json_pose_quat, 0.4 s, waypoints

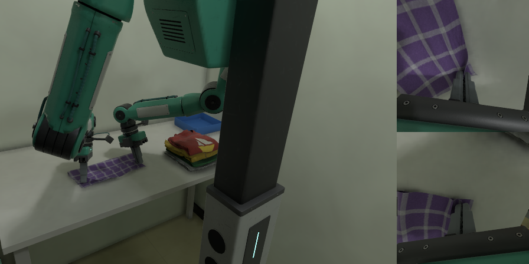R 424 11 22, -31 -15 -94, -84 -42 34, 2. L 408 245 22, -30 15 -94, -83 44 33, 2. Base. Camera -489 524 603, 68 -62 -38, -64 -76 9
{"right": {"position": [0.424, 0.011, 0.022], "rotation": [0.147, 0.836, -0.520, -0.096], "gripper": 0.002}, "left": {"position": [0.408, 0.245, 0.022], "rotation": [0.088, 0.507, -0.845, -0.144], "gripper": 0.002}, "base": [0.000, 0.000, 0.000]}

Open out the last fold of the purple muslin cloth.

{"right": {"rotation": [0.122, 0.846, -0.514, -0.075], "gripper": 0.000}, "left": {"position": [0.406, 0.247, 0.022], "rotation": [0.068, 0.512, -0.848, -0.119], "gripper": 0.000}, "base": [0.000, 0.000, -0.001]}
